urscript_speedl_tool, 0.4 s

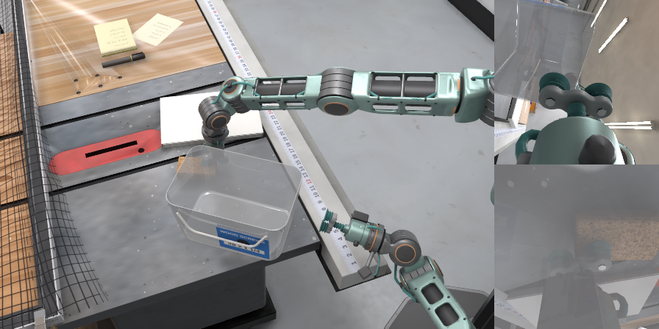R -125 1114 976, -7 100 1, -97 -6 -25, 0. L 145 1000 686, -94 -15 31, 13 -99 -7, 40. Camera 1148, -2 76 65, 100 3 0

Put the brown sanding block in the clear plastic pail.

speedl(in_tool([-0.002, -0.011, -0.194, 0.00, 0.00, 0.00]), a=5) # right
rq_move(255) # right
speedl(in_tool([0.000, 0.000, 0.000, 0.00, 0.00, 0.00]), a=5) # left
rq_move(0) # left
